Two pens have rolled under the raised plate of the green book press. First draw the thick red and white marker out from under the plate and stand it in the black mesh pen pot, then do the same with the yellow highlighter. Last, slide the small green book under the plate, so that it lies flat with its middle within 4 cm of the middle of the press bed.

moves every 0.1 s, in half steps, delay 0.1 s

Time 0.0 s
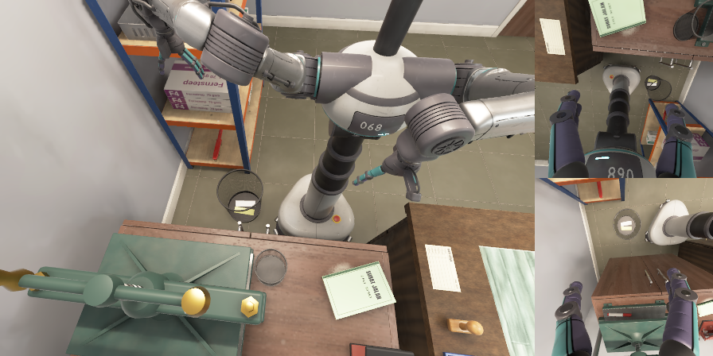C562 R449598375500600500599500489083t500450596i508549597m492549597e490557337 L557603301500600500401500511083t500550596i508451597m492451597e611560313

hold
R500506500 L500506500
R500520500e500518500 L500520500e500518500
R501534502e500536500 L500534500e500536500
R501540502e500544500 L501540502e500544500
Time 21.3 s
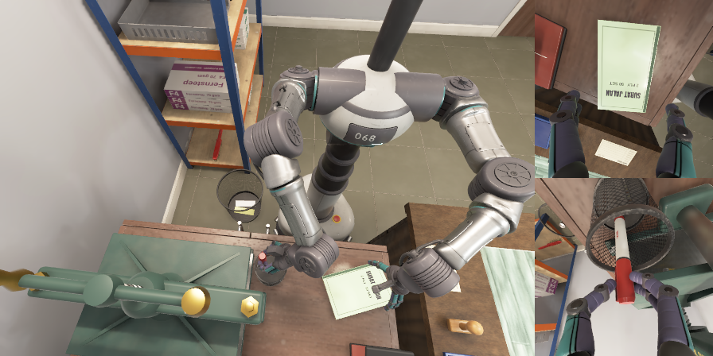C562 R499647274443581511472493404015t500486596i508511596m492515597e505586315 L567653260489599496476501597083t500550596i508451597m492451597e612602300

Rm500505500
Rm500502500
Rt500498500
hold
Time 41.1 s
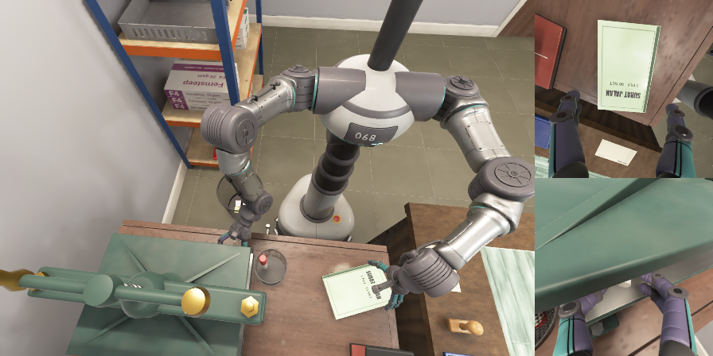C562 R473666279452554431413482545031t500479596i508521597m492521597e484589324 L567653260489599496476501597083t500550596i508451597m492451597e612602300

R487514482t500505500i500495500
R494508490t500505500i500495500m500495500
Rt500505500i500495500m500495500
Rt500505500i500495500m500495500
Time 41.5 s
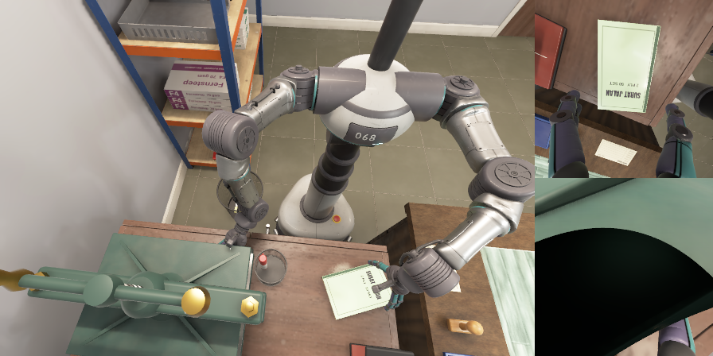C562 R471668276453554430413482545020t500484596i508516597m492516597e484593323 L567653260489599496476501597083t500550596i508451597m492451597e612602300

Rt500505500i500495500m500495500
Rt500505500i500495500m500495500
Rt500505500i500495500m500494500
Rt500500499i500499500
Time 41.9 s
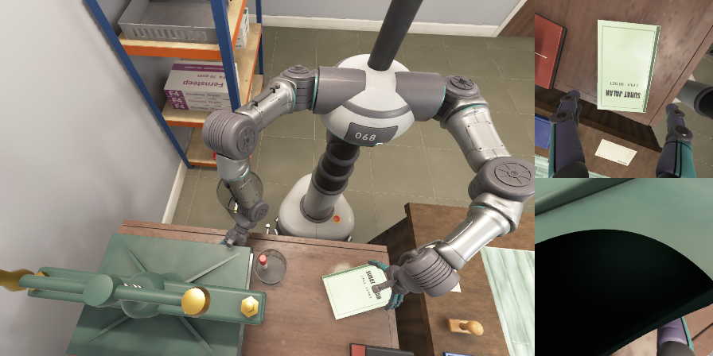C562 R471668276452554430413482545012t500489596i508512597m492514597e484592323 L567653260489599496476501597083t500550596i508451597m492451597e612602300

Rt500499499m500493499
Rm500492499
hold
R501500502m500492499
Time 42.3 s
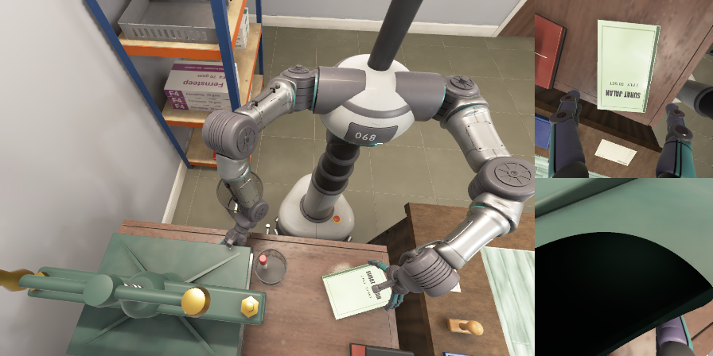C562 R471668276452554430413482546013t500488596i508511597m492513598e484592323 L567653260489599496476501597083t500550596i508451597m492451597e612602300

R507498508m500491498
R514494520m500493498
R523490533t500508497i500493497m500492496
R529490539t500515493i500489495m500490495e507488501
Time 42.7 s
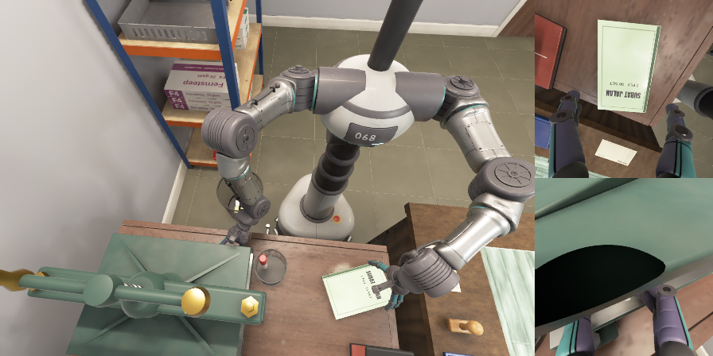C562 R473667279452554431413482545012t500487596i508511597m492509598e484592323 L567653260489599496476501597083t500550596i508451597m492451597e612602300

R527494535t500511496i500493497m500493497
R520496528m500492497
R511496515t500511496i500492497m500490496
R503498505t500513495i500491497m500488495
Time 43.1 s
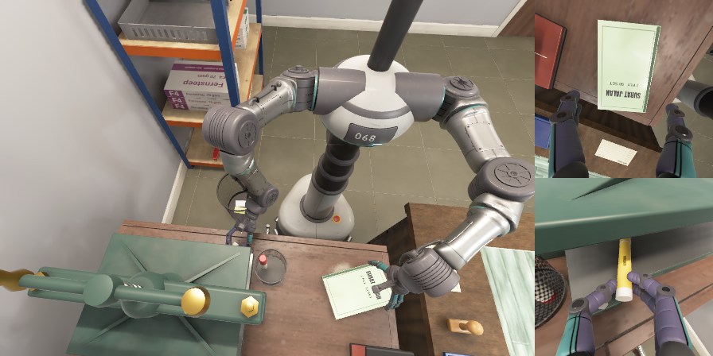C562 R478666285453554431413482545009t500489595i508509596m492510598e485590324 L567653260489599496476501597083t500550596i508451597m492451597e612602300

Rt500513494i500491496
hold
R502498503500502500500t500512494i500490496
R511488515501504497500
R519476526501508493500
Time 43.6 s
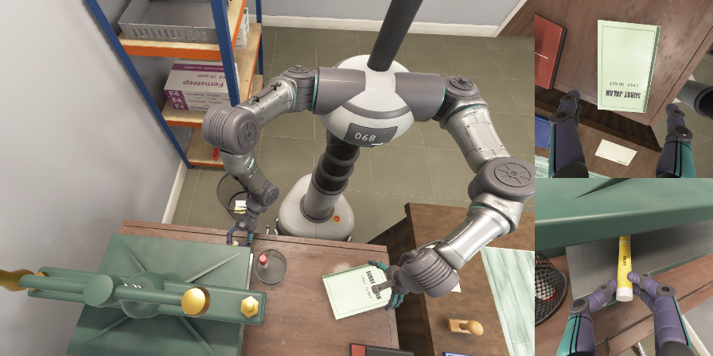C562 R478666286452554431413482546009t500490595i508509596m492510598e485589324 L567653260489599496476501597083t500550596i508451597m492451597e612602300

R527470531504518486500
R532468532505526481500
R533466530508530477500
R531466526507530475500
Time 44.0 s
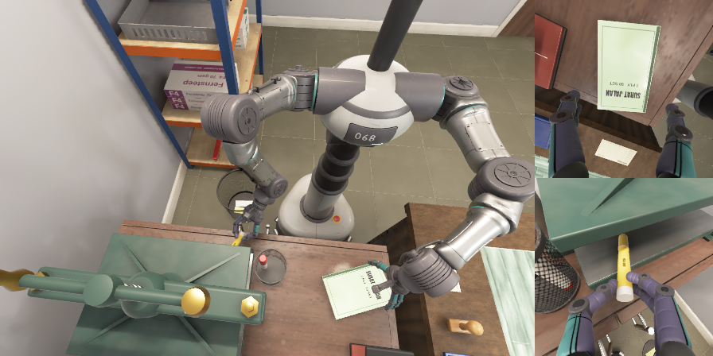C562 R483660292450560438418489556008t500490595i508508596m492510598e485583326 L567653260489599496476501597083t500550596i508451597m492451597e612602300

R530466520509528475500
R529468516509528472500
R530468508509526472500
R528468505510526474500
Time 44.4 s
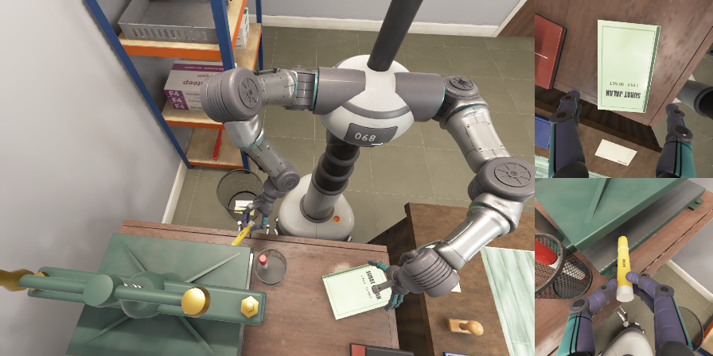C562 R490653296451573453430499572008t500490595i508507596m492510598e486574332 L567653260489599496476501597083t500550596i508451597m492451597e612602300

R527466503510526474500
R528466500509526472500
R530466497510524469500
R531464494510524469500
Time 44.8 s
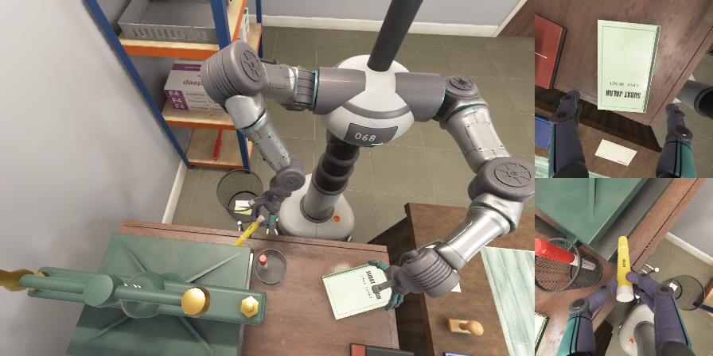C562 R496647297459585467446506584008t500490595i508507596m492510598e487568337 L567653260489599496476501597083t500550596i508451597m492451597e612602300

R531460494508524470500
R532460491508524470500
R533458489508524470500
R532456484507524471500
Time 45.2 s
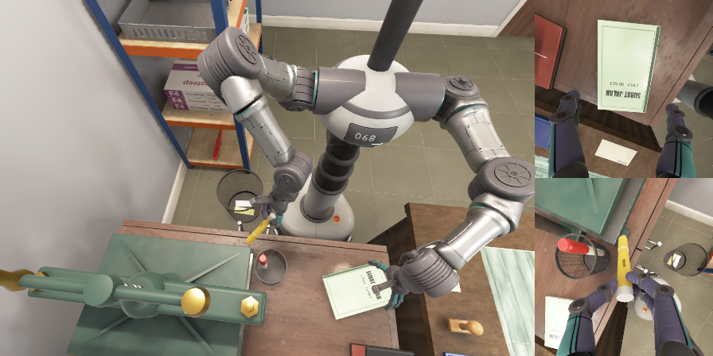C562 R502640296473593477461511591008t500490595i508507596m492510598e486566341 L567653260489599496476501597083t500550596i508451597m492451597e612602300

R535452480506524469500
R536452478506524469500
R531454473503526469500
R524458468501526469500
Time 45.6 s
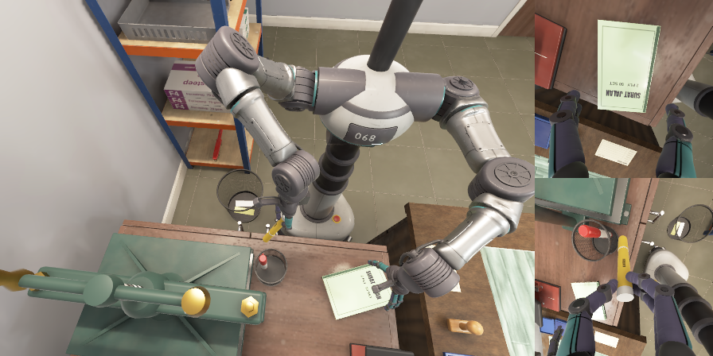C562 R510629292494599486483513598008t500490595i508507596m492510598e485567342 L567653260489599496476501597083t500550596i508451597m492451597e612602300

R515466462499526470500
R507476455498526471500
R493486447493526472500
R483494441492526474500
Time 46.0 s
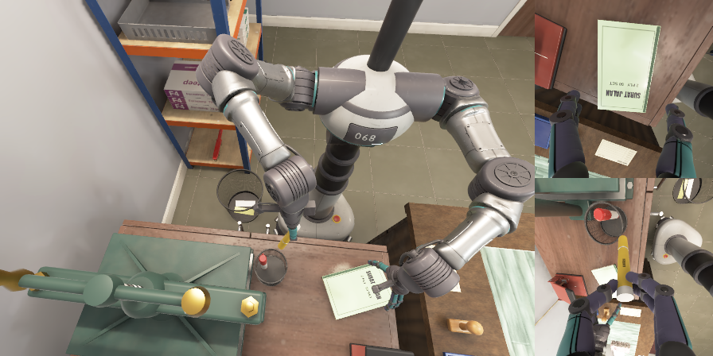C562 R514622284513598485505514599008t500490595i508507596m492510598e485569339 L567653260489599496476501597083t500550596i508451597m492451597e612602300

R477504447493522479500
R478508457494516485500
R486506476496510493500
hold
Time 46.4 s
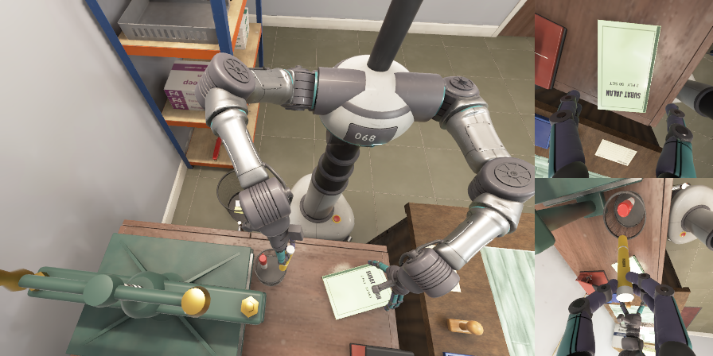C562 R510622272525594477523517596008t500490595i508507596m492510598e483574335 L567653260489599496476501597083t500550596i508451597m492451597e612602300

R500498500
hold
R499500503
R492506511499502503500
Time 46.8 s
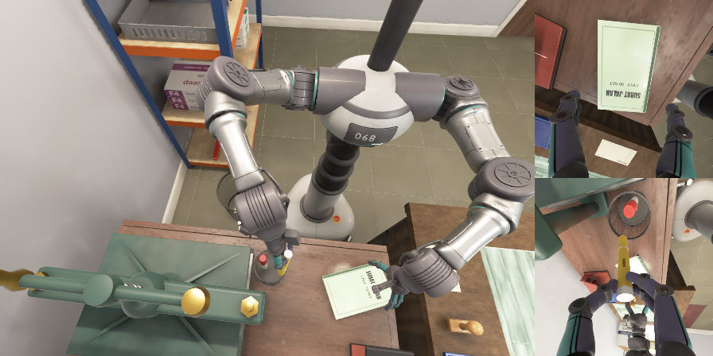C562 R510622271525594476525518595008t500490595i508507596m492510598e483575334 L567653260489599496476501597083t500550596i508451597m492451597e612602300

R486516517500502504500
R485536513503502505500
R486556503
R488566495
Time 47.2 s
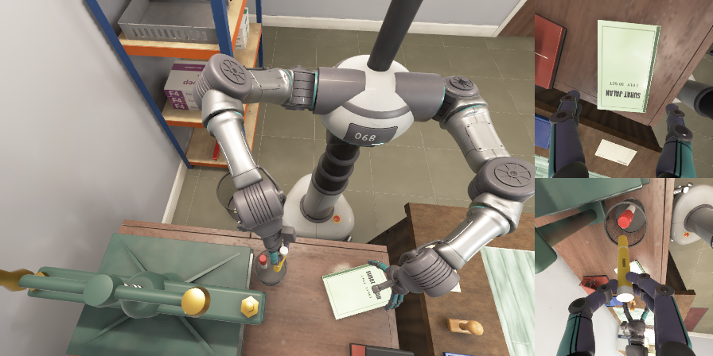C562 R507626274522595477526518595008t500490595i508507596m492510598e481575336 L567653260489599496476501597083t500550596i508451597m492451597e612602300

R491570492
R492568491
R492564491t500509496i500493497m500491497
R494550494t500503499i500498499m500497499
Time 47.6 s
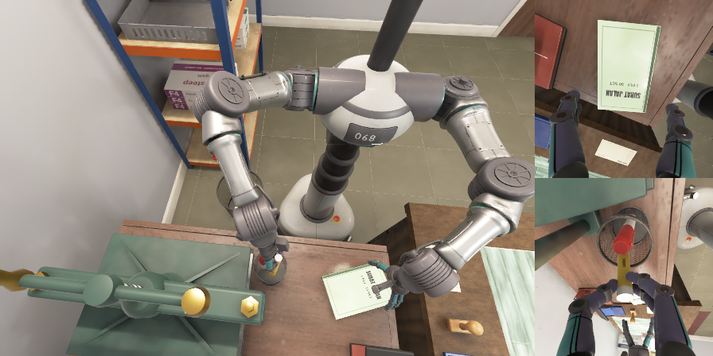C562 R505641272522595477526517595008t500490595i508507596m492510598e480581332 L567653260489599496476501597083t500550596i508451597m492451597e612602300

R497536495t500499500i500501500m500501500
R498518497
Rt500499500i500501500
Ri500501500m500501500
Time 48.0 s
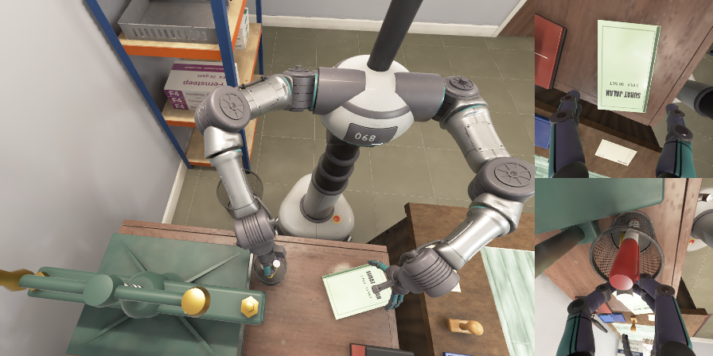C562 R504649271522595477526517595010t500488596i508508596m492512598e480585329 L567653260489599496476501597083t500550596i508451597m492451597e612602300

Rt500497500i500504500m500503500
Rt500493500i500508500m500508499
Rt500490500i500511500m500509499
Rt500493500
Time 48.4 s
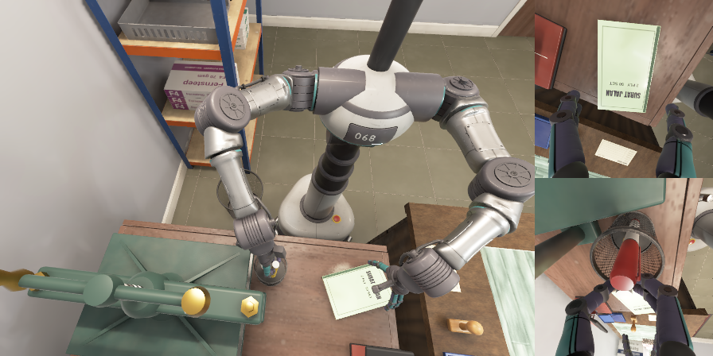C562 R504649271522595477526517595017t500485596i508512596m492515598e480585329 L567653260489599496476501597083t500550596i508451597m492451597e612602300

Ri500506500m500504499
hold
hold
hold
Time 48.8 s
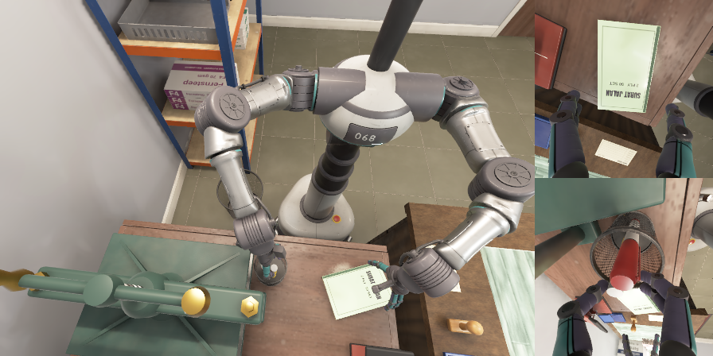C562 R504649271522595477526517595032t500478596i508521596m492522596e480585329 L567653260489599496476501597083t500550596i508451597m492451597e612602300

Lt500503499i500497499m500497499
Lt500510494i500489494m500489494
Lt500518488i500482488m500482488
Lt500519485i500480485m500480485
Lt500514487i500485487m500485487
Lt500508492
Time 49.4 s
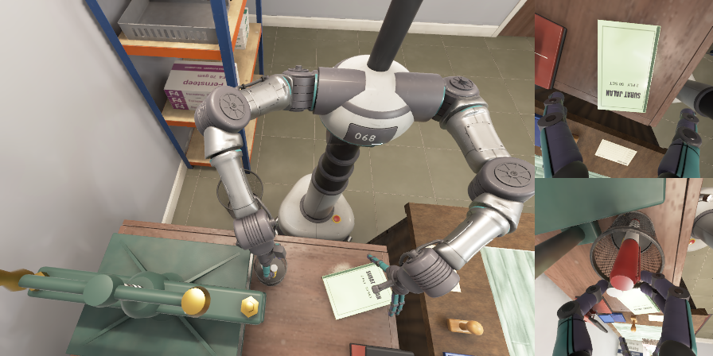C562 R504649271522595477526517595032t500478596i508521596m492522596e480585329 L567653260489599496476501597083t500565586i508435588m492435588e612602300

hold
hold
R499484503 L500518500t500499500i500499498m500499498
R499466503 L500542500t500496504i500502501m500502501
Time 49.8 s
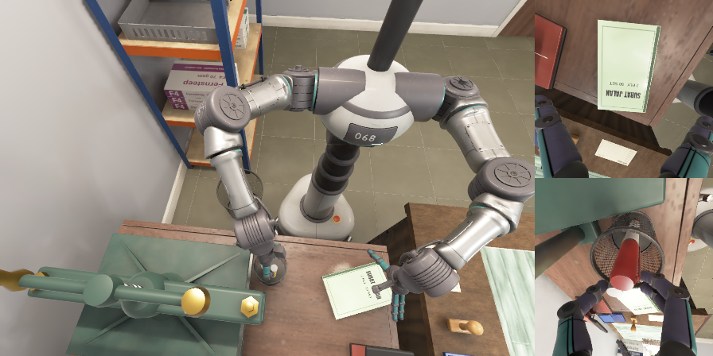C562 R504649271522595477526517595032t500478596i508521596m492522596e480585329 L567653260489599496476501597083t500573579i508429582m492429582e612602300

R499454507501492506500 L498564501i500502502m500502502
R502452512502482512500 L497574499
R505468518504472516500 L499572498
R506488519506468519500 L500562500t500499501i500501500m500501500
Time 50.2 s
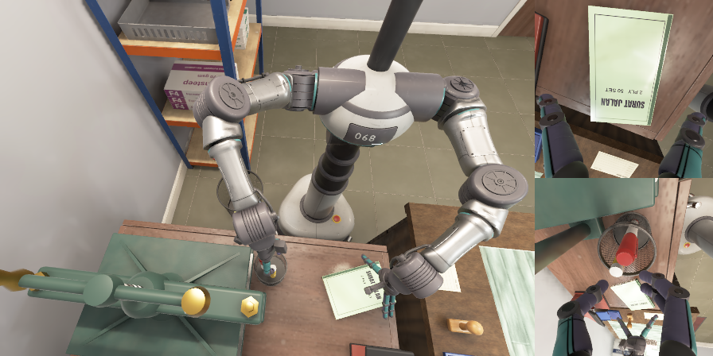C562 R504642272520596478522517596032t500478596i508521596m492522596e481581332 L566663260489599496476501597083t500568584i508433585m492433585e610609299

R505500518505466520500 L500548500t500495504i500499499m500499499
R506504519505466520500 L498536501t500492506i500494494m500494494
R506504519505468520500 L498520501
R506504519505468520500 Lt500494504
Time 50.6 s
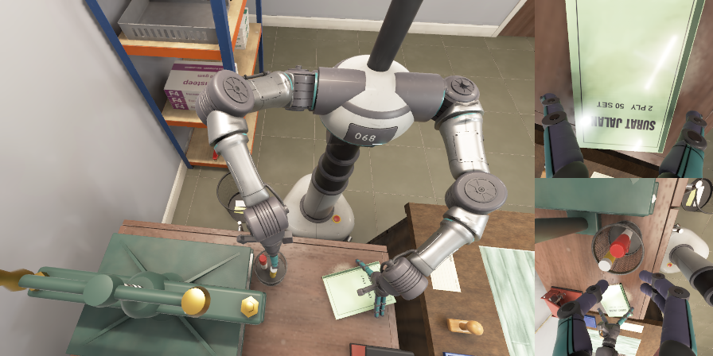C562 R505639276509599486493515599032t500478596i508521596m492522596e483579331 L566676260489599496476501597083t500564587i508433586m492433586e607615300

R505506518506466519500
R505508518506466519500 Lt500495503
R505508518504466519500 Lt500498501i500500501m500500501
R506508519504466519500 Lt500494504i500504504m500504504
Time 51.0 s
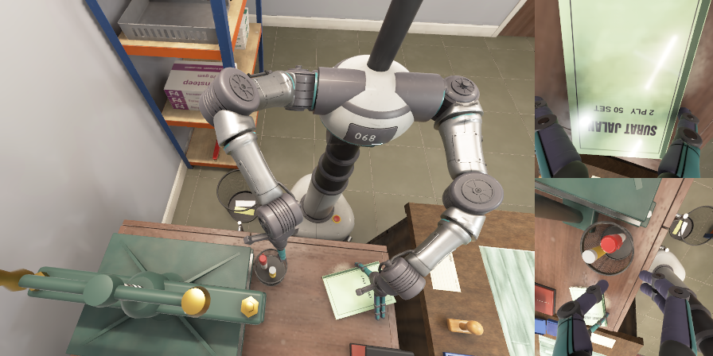C562 R506641280499600491471509595032t500478596i508521596m492522596e485577330 L566677260489599496476501597083t500559590i508428581m492428581e607616300

R505508518505466518500 Lt500490505i500506506m500506506
R505508518506466519500t500501500i500499500m500499500 Lt500488505i500507506m500507506
R504510519505466520500t500504500i500497500m500497500 L497500506500492500500t500488505i500507506m500507506
R503512517504466519500t500501500i500499500m500499500 L492500514500480500500
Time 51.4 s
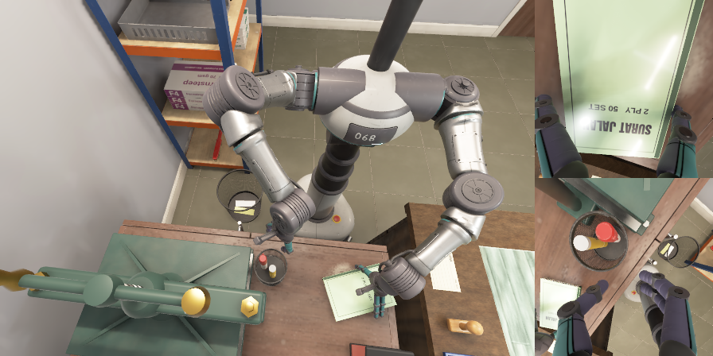C562 R507643284486599493444498583032t500478596i508521596m492522596e487576330 L566676260489599496476501597083t500552594i508433585m492433585e607616300

R503514517503466517500 L488502523500470500500t500493503i500504503m500504503
R503516517504466516500 L484504529500464500500t500497501i500502501m500504502
R503518517505466518500 L481504531500460500500t500497501i500503501m500504502
R503518517505466518500 L479506532497460499500t500497501i500503502m500504503
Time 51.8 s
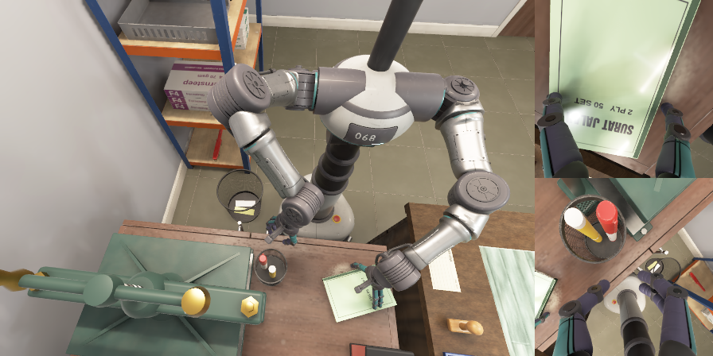C562 R508646287475596490426488566029t500480596i508520596m492520596e490574329 L564676264489599495458500591083t500545597i508438589m492436588e609614300

R502520515504466516500e518494492 L479506532499460498500i500505503m500507504
R502522515504464516500 L479506532500458500500
R500524516503464517500 L479508532500458500500i500505502m500506503
R502524515502464515500 L479508532500460500500t500515494i500505503m500507505
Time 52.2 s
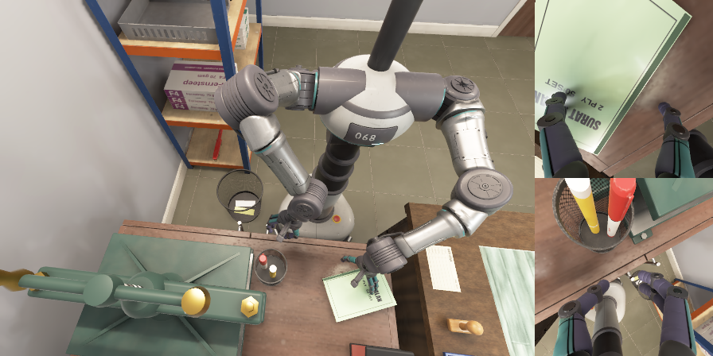C562 R508650291466593486414476545029t500479596i508520596m492521596e493573327 L560676270491599491433501575083t500543598i508441591m492439590e608611299

R501524513502466515500 L479508532499460498500t500518492i500506503m500508505
R502524512503466514500 L476506532499458498500t500517492i500506504m500510506
R503524514502464515500 L476506532500458500500t500504497i500508504m500513507
R503524514502464515500 L478506531501458502500t500498501i500509505m500514508
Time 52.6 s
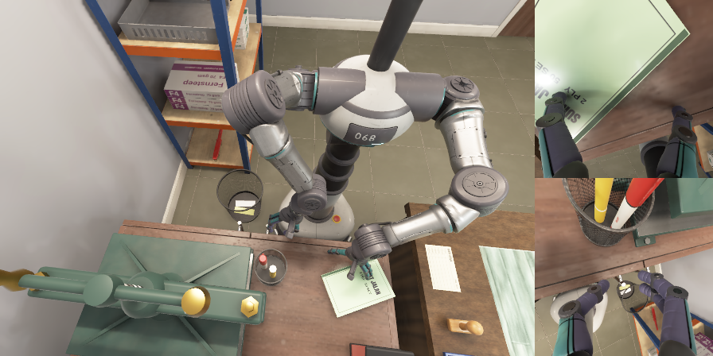C562 R508655293460589478409465521029t500479596i508520596m492521596e497574325 L556676276495599488415502552083t500558592i508441591m492438589e605610300

R504524511502464515500 L478504531502458503500i500509505m500515508
R506524510500464516500 L477504529502458503500i500510505m500517508
R506524510499464514500 L477506529502458503500m500518508
R505524509499466514500e509522483 L479508528502462503500i500510504m500518507
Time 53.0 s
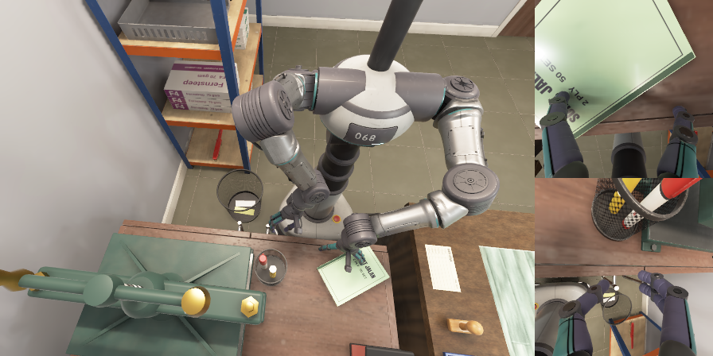C562 R509660296458584467411454496029t500479596i508520596m492521596e501576321 L551676282499599487403502525083t500556593i508443593m492440591e600609300

R503516505500478509500e475534491 L484508520502476503500i500509504m500518507
R501506502499492503500e441544501 Li500509504m500519507
R500500500e429552508 L496508505502496503500i500509504m500519508
Re433558512 Lm500520508
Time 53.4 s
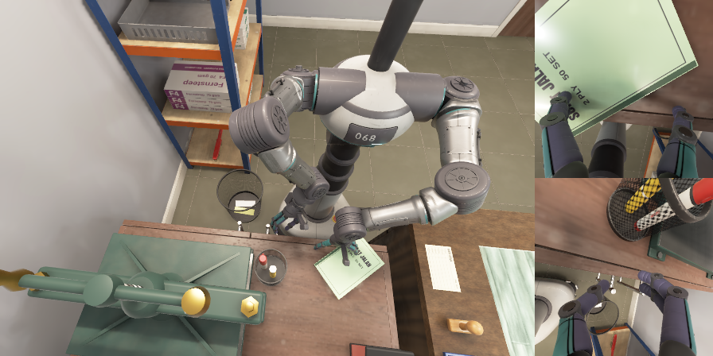C562 R510664297458582460416448482029t500479596i508520596m492521596e496583319 L549676285502599487400503508083t500556593i508444593m492442591e597609301

Re440562515 Lm500520508
Re450566517 Li500509504m500521508
R500498500e455566518 Lm500522508
Re462564519
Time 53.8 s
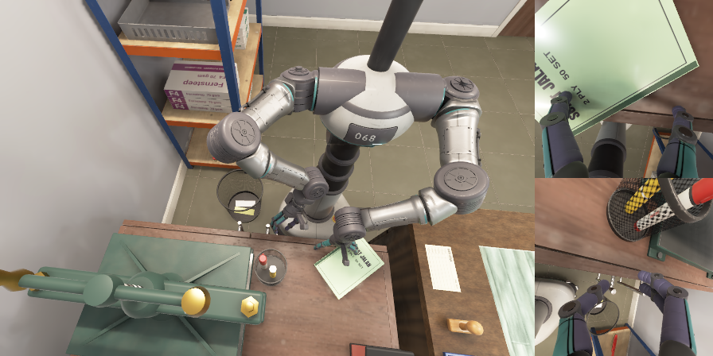C562 R510664297458582460416448482029t500479596i508520596m492521596e484596322 L549676285503599487400504508083t500556593i508445593m492442592e597609301

Re470564519 Li500509504m500523508
Re478562522 Le503508498
Re482564521 Li500509504m500524508
R499498498e487558521 Lm500524508
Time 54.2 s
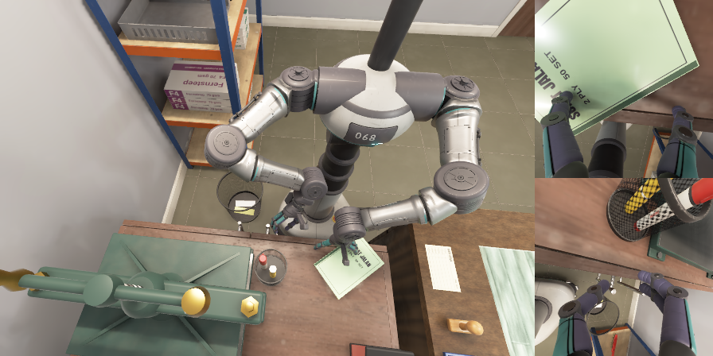C562 R510664297458582460416449482029t500479596i508520596m492521596e477610326 L549676285503599487400504508083t500556593i508445594m492443592e597609301

Re491558521
Re496556521 Lm500525508
R500504500498496501500e500552521 L496508505501496506500t500503498i500505503m500522508
R502512503497484506500e500532516 L492508509501488506500t500506496i500500499m500517507
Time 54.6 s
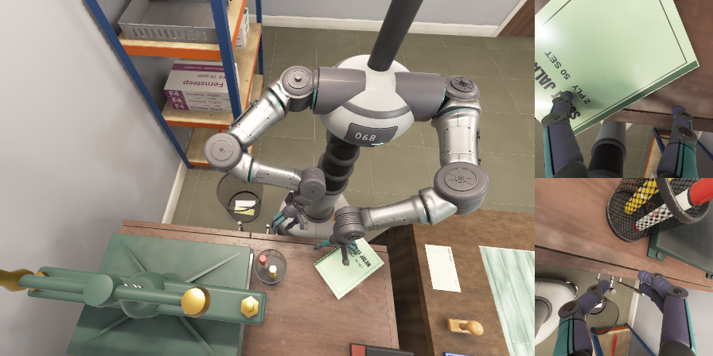C562 R510664297458582460416448482029t500479596i508520596m492521596e475622331 L549675285503599487400504507083t500556593i508446594m492443592e597609301

R507520508498470513500e496512509 L487510514501482506500t500509494i500494497m500511505
R509524508496464514500e497506506 Lt500508494i500492495m500509504
R512524509496464514500e498510508 Li500492495m500507503
R514522508496464514500 Li500494495m500507503
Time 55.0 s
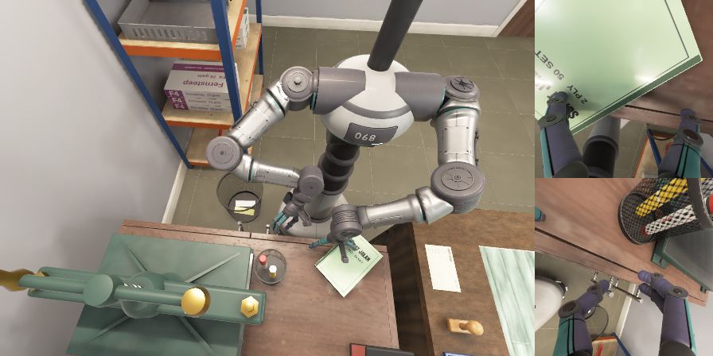C562 R511667298460578451425442469029t500479596i508520596m492521596e475627334 L547676287503599488400503499083t500563588i508440591m492442591e595609301

R514520508494464515500 L498500501m500506503
R517516509492464514500 L501484502m500505503
R519514510492464514500 L507466501i500499499m500504502
R521512509491464512500 L528448493m500499499
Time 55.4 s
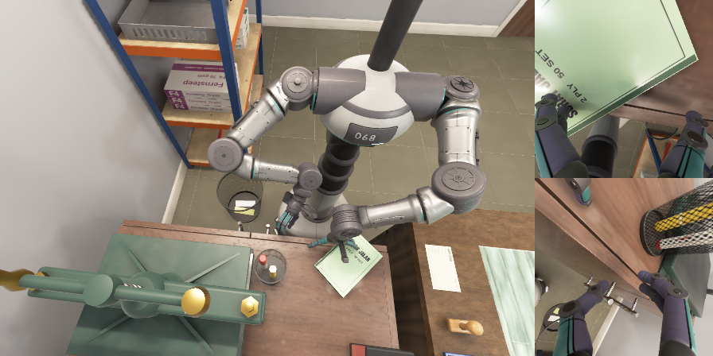C562 R514671300467572439442433453029t500479596i508520596m492521596e475628335 L547675287502599488400502499083t500566586i508435586m492443592e596609301

R524510510491464512500 L551436485m500492495
R526508510488466511500 L573436479m500491494
R529506511485466511500 L587442479
R532504512483466510500e505516502 L591444478m500496497
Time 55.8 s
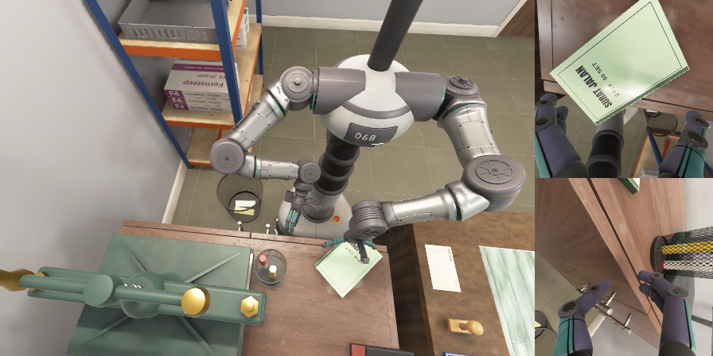C562 R519674301479564426462425446029t500479596i508520596m492521596e475630335 L557663284501599488400501499083t500566585i508435586m492439589e607600300

R532502512481468511500e508518502 L586448477
R533504514478470510500 L570458481
R534504515477470508500 L548472487
R535506517475470509500 L524486493
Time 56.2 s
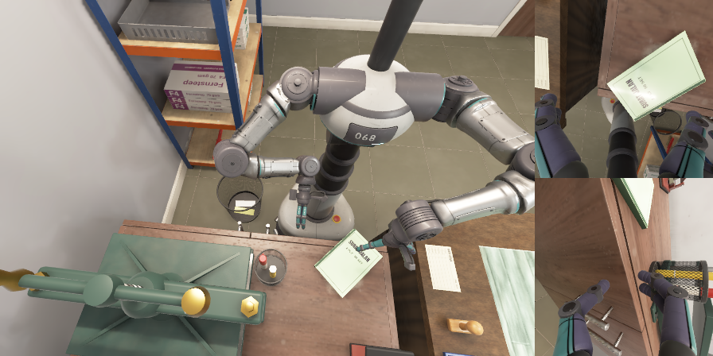C562 R526674304493552415480416450029t500479596i508520596m492521596e477633335 L575652279501599488400500499083t500566585i508435586m492435587e624593303

R536504519474472508500 L506496499
R539504520472474507500
R539504520472474507500
R538506518472476507500
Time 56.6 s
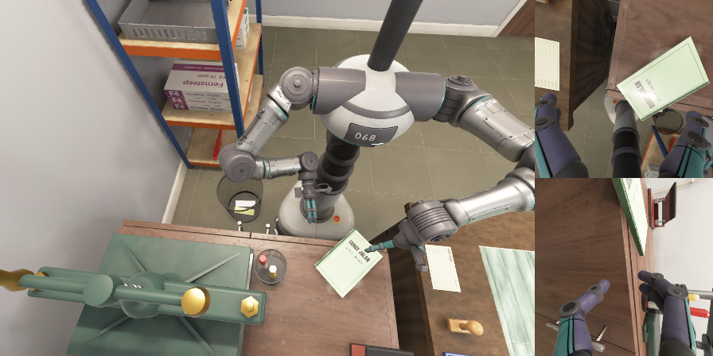C562 R534675307510535407495407464029t500479596i508520596m492521596e481637334 L578650279501599488400501499083t500566585i508435586m492435587e627592303

R535504517472478504500
R528504517477482504500
R520502512483486503500
hold
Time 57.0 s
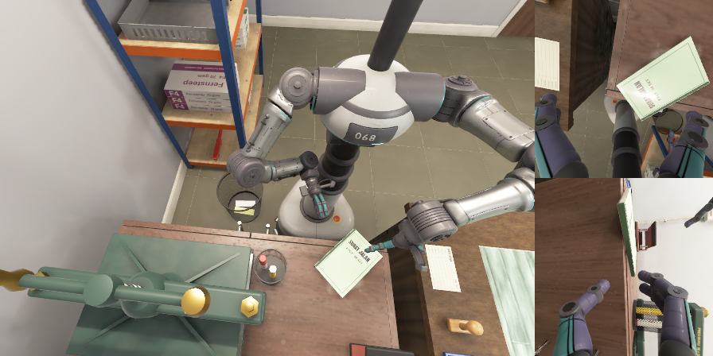C562 R542676311524517404503401483029t500479596i508520596m492521596e487642332 L578650279501599488400501499083t500566585i508435586m492435587e627592303

hold
hold
hold
R511500491500508500500
R526502481500516500500
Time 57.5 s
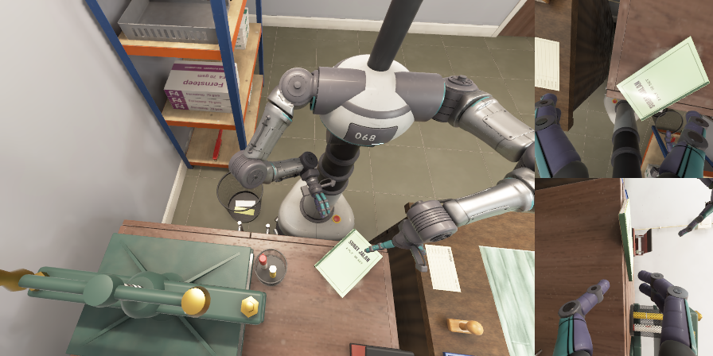C562 R543676312527514405504401487029t500479596i508520596m492521596e487643332 L578650279501599488400501499083t500566585i508435586m492435587e627592303

R542504469500526500500
R555504462500532500500e570540497
R559504458500534500500e571544508
R556502457500532500500e572538510
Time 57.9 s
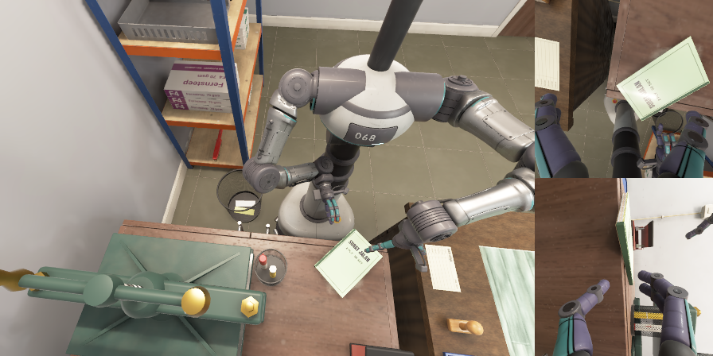C562 R551677305510514401501401487029t500479596i508520596m492521596e498649331 L578650279501599488400501499083t500566585i508435586m492435587e627592303

R548502459502526499500
R542502465502520499500t500501500i500499500m500499500
R532502471500514500500t500504500i500496500m500496500
R524500477500510500500
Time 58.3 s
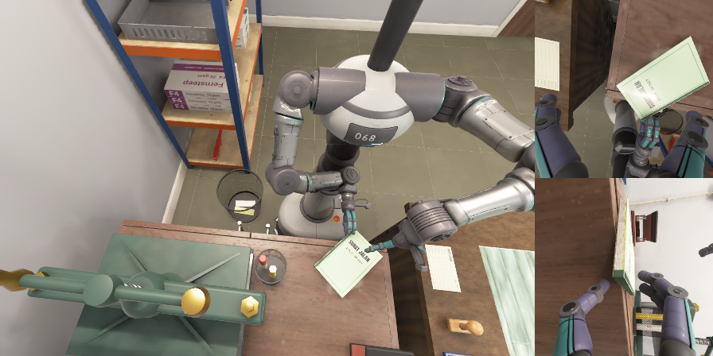C562 R561677297491514401498401486029t500479596i508520596m492521596e513654332 L578650279501599488400501499083t500566585i508435586m492435587e627592303

R514500488t500504500i500496500m500495500
Rt500504500i500496500m500496500
Rt500504500i500496500m500496500
Rt500504500i500496500m500496500
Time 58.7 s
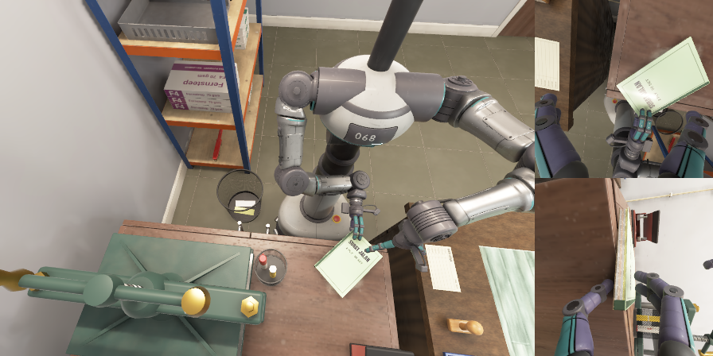C562 R564677294486514402498401486020t500484596i508515596m492516596e518655331 L578650279501599488400501499083t500566585i508435586m492435587e627592303

Rt500504500i500496500m500496500
Rt500504500i500496500m500496500
Rt500504500i500496500m500496500
Rt500504500i500496500m500496500
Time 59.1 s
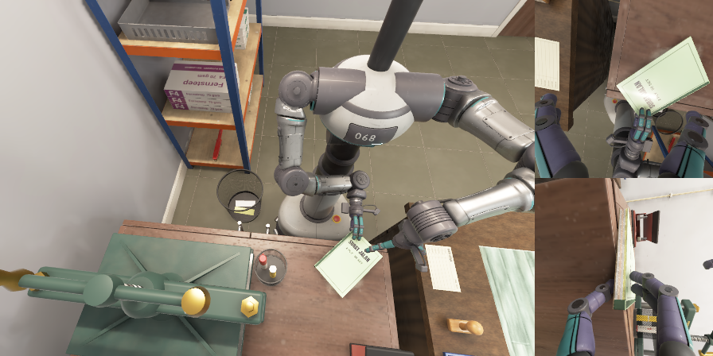C562 R564677294486514402498401486011t500489596i508511596m492511597e518655331 L578650279501599488400501499083t500566585i508435586m492435587e627592303

Rt500501500i500495500m500496500
Ri500499500m500499500
Rt500513494i500490496m500490496 L500498500
R499490498t500524484i500482489m500482490e499492503 L500490500e500488500
R500476500t500529477i500476484m500477485e499476503 L500474500e500474500
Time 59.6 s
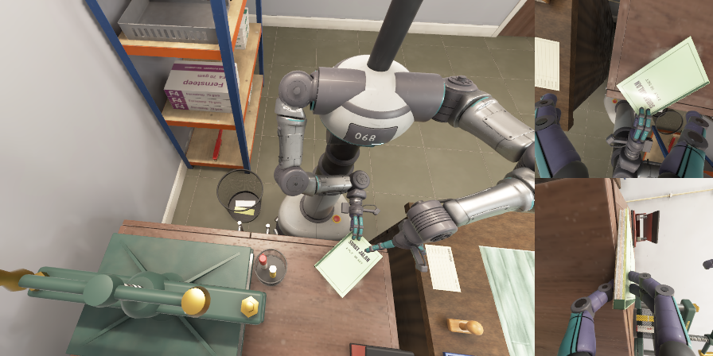C562 R564677294486514402498401486006t500491596i508508597m492508597e518654331 L578650279501599488400501499083t500566585i508435586m492435587e627592303

R500460500i500477486e500462500 L500460500e500460500
R500448500i500477486m500478486e500456496 L501450502e501452502
R500446500t500527479e498456497 L501448502e501452502
R501452502t500526480i500476485m500477486e499458498 L500452500e500456500
